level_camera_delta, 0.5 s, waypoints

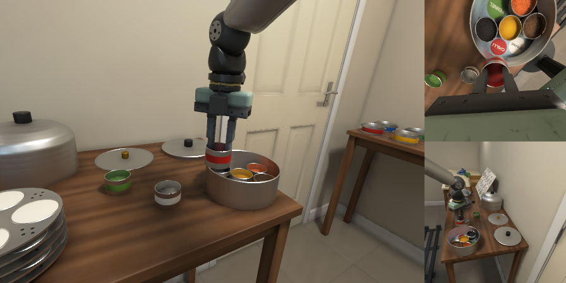R 28 167 445, 0 100 0, 94 0 -34, 29. Camera 306, 2 33 94, 100 -7 0

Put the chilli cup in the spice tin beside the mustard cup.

R523510523500500500503
